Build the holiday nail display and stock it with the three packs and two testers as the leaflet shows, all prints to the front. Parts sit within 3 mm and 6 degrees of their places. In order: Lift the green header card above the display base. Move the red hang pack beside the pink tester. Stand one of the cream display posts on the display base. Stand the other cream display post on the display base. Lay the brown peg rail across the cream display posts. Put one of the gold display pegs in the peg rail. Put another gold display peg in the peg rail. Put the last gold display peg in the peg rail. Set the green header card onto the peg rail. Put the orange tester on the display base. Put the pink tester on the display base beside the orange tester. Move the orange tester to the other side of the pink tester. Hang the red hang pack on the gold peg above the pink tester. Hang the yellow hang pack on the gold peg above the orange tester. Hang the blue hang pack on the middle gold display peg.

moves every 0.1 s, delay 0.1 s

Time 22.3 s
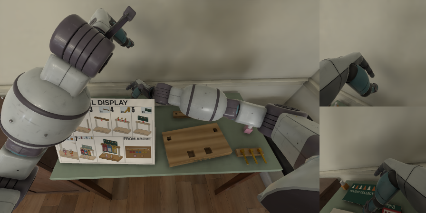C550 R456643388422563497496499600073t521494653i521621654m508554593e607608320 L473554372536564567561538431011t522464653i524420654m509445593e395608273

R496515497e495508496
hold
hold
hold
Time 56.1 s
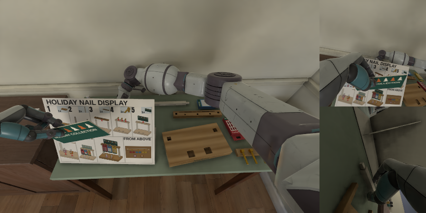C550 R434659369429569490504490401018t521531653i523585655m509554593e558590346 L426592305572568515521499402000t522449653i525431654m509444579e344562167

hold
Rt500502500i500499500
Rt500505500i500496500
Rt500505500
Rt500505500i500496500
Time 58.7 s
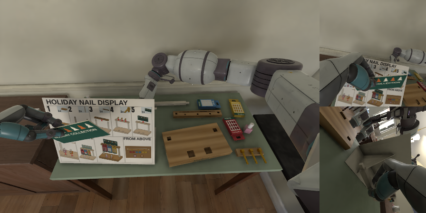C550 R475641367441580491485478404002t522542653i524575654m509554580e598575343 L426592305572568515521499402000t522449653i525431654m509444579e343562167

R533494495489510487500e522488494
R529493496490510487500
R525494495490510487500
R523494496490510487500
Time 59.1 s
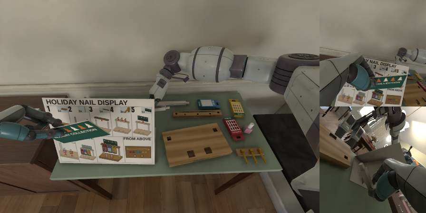C550 R490638365456589486466469411003t522542653i524575654m509556579e609569340 L426592305572568515521499402000t522449653i525431654m509444579e343562167

R522494495490510487500
R520494495490510487500
R519494495490510487500e510488497
R517495495490511487500
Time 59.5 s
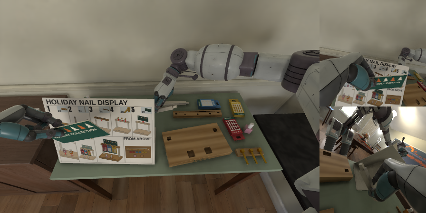C550 R500636362471593479446465423003t522542653i524575654m509556579e615565338 L426592305572568515521499402000t522449653i525431654m509444579e343562167

R515494495491511487500
R515495494490510487500
R513494494490510488500
R511495493490510487500
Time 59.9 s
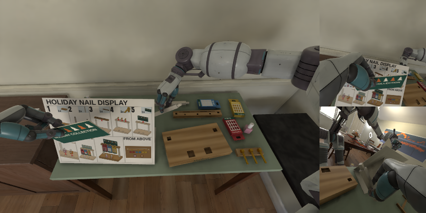C550 R508633360484594468429467438003t522542653i524575654m509556579e619561336 L426592305572568515521499402000t522449653i525431654m509444579e343562167

R510494493490510487500e506490498
R508494493490510487500
R507494492491511488500
R507494491491511488500
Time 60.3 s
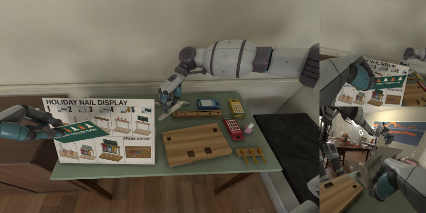C550 R513631356496590456415474455003t521542653i524575654m509556579e621557335 L426592305572568515521499402000t522449653i525431654m509444579e343562167

R507493489490510487500
R505493486490510487500
R502492481490511487500
R499491475491511488500e509490495
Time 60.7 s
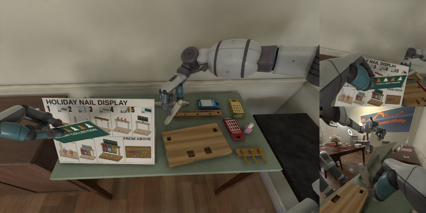C550 R516628351505582443405486472003t521542653i524575654m509556579e624555334 L426592305572568515521499402000t522449653i525431654m509444579e343562167

R495491467492510489500e509490495
R492494462492508491500e508494495
R493505471495505494500
R496514487498503497500
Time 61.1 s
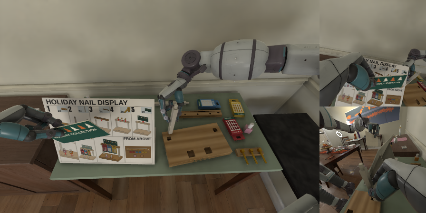C550 R514624337509573432401499487003t521542653i524575654m509556579e628551331 L426592305572568515521499402000t522449653i525431654m509444579e343562167

R499513496
hold
hold
R500500500
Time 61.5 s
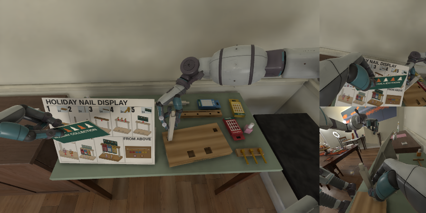C550 R513628333509571430401502489003t521542653i524575654m509556579e628553331 L426592305572568515521499402000t522449653i525431654m509444579e343562166

hold
hold
hold
R498500502500501499500
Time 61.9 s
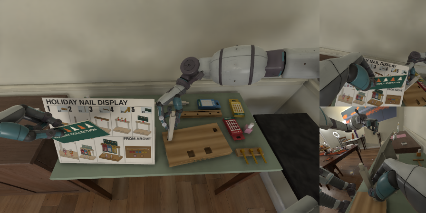C550 R513628333509571430401502489003t521542653i524575654m509556579e628553331 L426592305572568515521499402000t522449653i525431654m509444579e343562167

R496500504500501498500
hold
hold
hold
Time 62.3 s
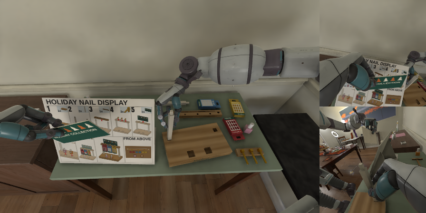C550 R512628334510571430401504490003t521542653i524575654m509556579e627553332 L426592305572568515521499402000t522449653i525431654m509444579e343562167

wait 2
R500503500
R500506500
hold
R500501501
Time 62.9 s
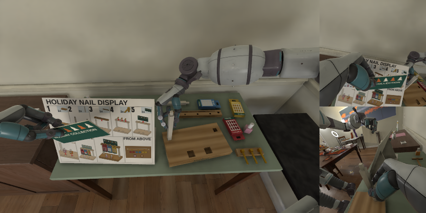C550 R512629334510571430401504490003t521542653i524575654m509556579e627553332 L426592305572568515521499402000t522449653i525431654m509444579e343562167

R500500501500501500500
hold
hold
hold
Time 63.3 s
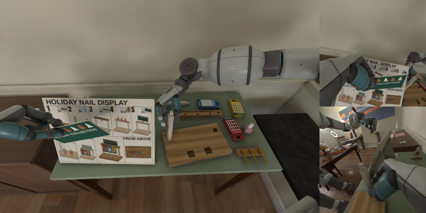C550 R512630334509571430400504491003t521542653i524575654m509556579e627553332 L426592305572568515521499402000t522449653i525431654m509444579e343562167

R500505500
R500509499
R500511499
R500510500501501500500
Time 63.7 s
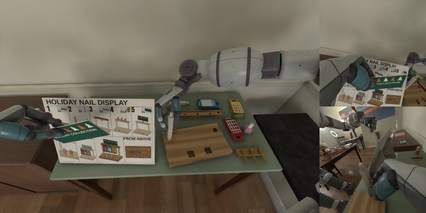C550 R512632334509571430400504491003t521542653i524575654m509556579e627554332 L426592305572568515521499402000t522449653i525431654m509444579e343562167

R501506500
hold
R500501500
hold
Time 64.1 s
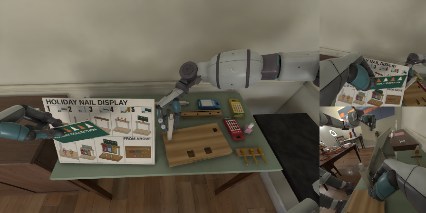C550 R512634334508572431400504492003t522542653i524575654m509556579e627555332 L426592305572568515521499402000t522449653i525431654m509444579e343562167

Rt501508498i501492498
Rt500503499i500497499
Rt500499500i500501500
hold
Rt500499500i500501500
Ri500501500
Rt500497500i500503500
Rt500493500i499506500m500499503
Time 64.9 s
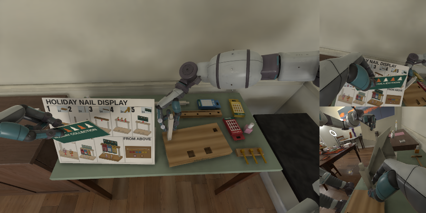C550 R512634334508572431400504492006t522540653i524577655m509556579e627555332 L426592305572568515521499402000t522449653i525431654m509444579e343562167

Rm500500505
Rm500500507
Rm500500504
Rm500498506
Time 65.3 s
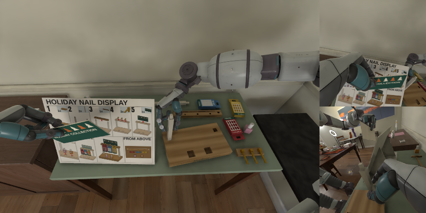C550 R512634334508572431400504492015t521533653i523583655m509555583e627555332 L426592305572568515521499402000t522449653i525431654m509444579e343562167

Rm500499506
Rm500500506
Rm500500503
Rm500500502
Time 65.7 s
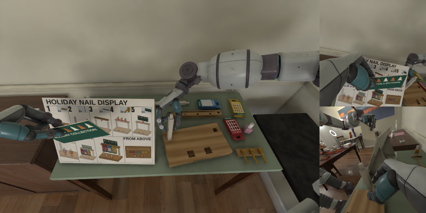C550 R512634334508572431400504492015t521533653i523583655m509554591e627555332 L426592305572568515521499402000t522449653i525431654m509444579e343562167

R500499501
R499493506
R499487512e496493504
R498480518e495490505
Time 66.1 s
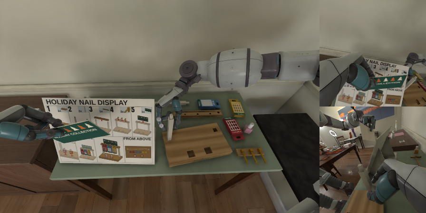C550 R512632336508572431400504492015t521533653i523583655m509554592e627555332 L426592305572568515521499402000t522449653i525431654m509444579e343562167

R497477522e493492506
R497480520e493494506
R498486514
R499492507
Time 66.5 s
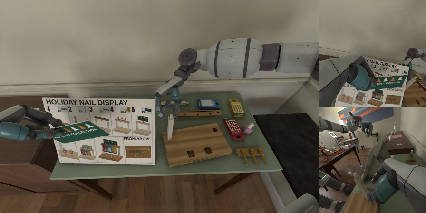C550 R511624344508572431400504492015t521533653i523583655m509554592e625551334 L426592305572568515521499402000t522449653i525431654m509444579e344562167

hold
R500500500
hold
hold
Le502507500
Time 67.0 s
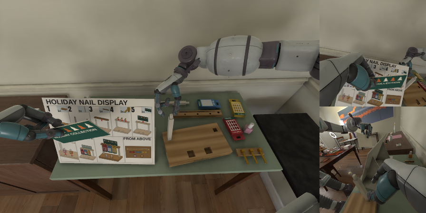C550 R511622345508572431400504492015t521533653i523583655m509554592e624551335 L426592305572568515521499402000t522449653i525431654m509444579e343562167

Le504516499
Le505521498
Le507526499
Le509531499
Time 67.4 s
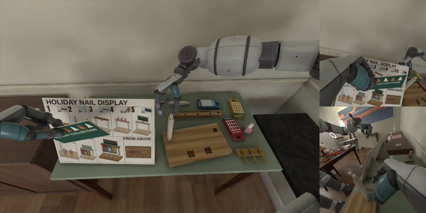C550 R511623345508572431400504492015t521533653i523583655m509554592e624551335 L426592305572568515521499402000t522449653i525431654m509444579e345567167

Le511535500
Le512536502
Le513538503
Le515539505
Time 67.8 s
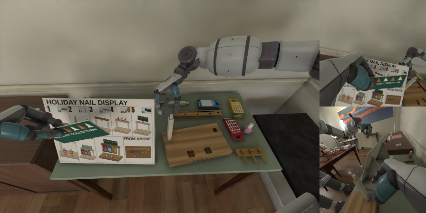C550 R511623345508572431400504492015t521533653i523583655m509554592e624551335 L426592305572568515521500402000t522449653i525431654m509444579e349581167

Le517539507
Le519539507
Le520538509
Le515527507
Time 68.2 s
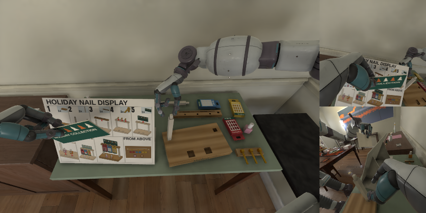C550 R511623345508572431400504492015t521533653i523583655m509554592e624551335 L426592305572568515521500402000t522449653i525431654m509444579e357598169

hold
L500500499
hold
hold
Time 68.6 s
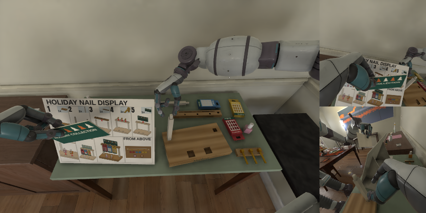C550 R511623345508572431400504492015t521533653i523583655m509554592e624551335 L426592305572568515521499402000t522449653i525431654m509444579e361605171

hold
R500501500 L500501501
R500502500 L500502500
R500502500499500500500e496496500 Le505497496
Re494490500 L501501500e508493494
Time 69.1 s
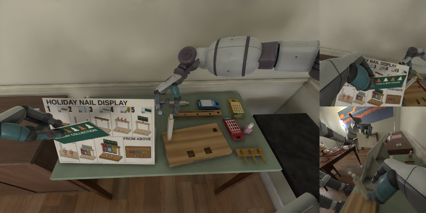C550 R511624345508571431400504492015t521533653i523583655m509554592e624551335 L426593305572568515521499402000t522449653i525431654m509444579e361605171

R499500500e493486499 Le509489493
Re493488499 Le510489491
Re492486498 Le510487491
R500500500e491485498 Le510487492
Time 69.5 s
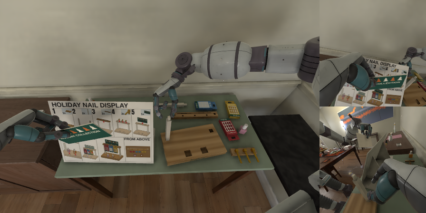C550 R508633350508571430400503492015t521533653i523583655m509554592e619556339 L424602310572568515521500402000t522449653i525431654m509444579e362611173

Re492486497 Le509488493
R500500499e493488497 L500500499e508489494
R500499500e495490497 Le506491495
R500498500e496493498 L500498500
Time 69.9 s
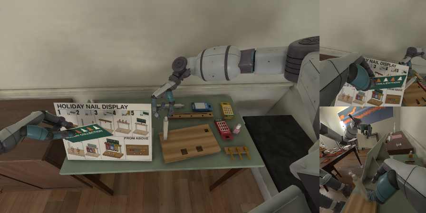C550 R506642356508571430400504492015t521533653i523583655m509554592e613559344 L421611316572568515521500402000t522449653i525431654m509444579e364614176

hold
R500500500
hold
R500498501
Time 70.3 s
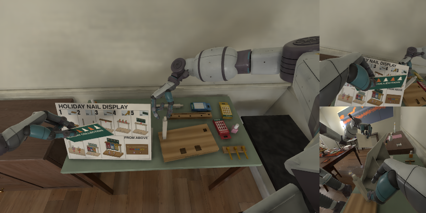C550 R506644357509571430400504492015t521533653i523583655m509554592e611559345 L421613317572568515521499402000t522449653i525431654m509444579e364615177

hold
hold
R499500500 L499500499 B500500499
R497500500500499500500 L498500499500499500500 B500500497
R495499501 L496500498 B499500496
